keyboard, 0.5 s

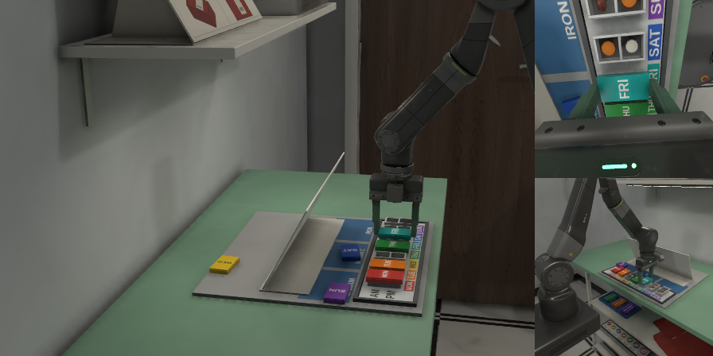R 264 597 1540, 0 100 0, 97 0 -25, 69. Base. Camera 645, -1 29 96, 100 3 0

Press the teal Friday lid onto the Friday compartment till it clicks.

> f5 x9
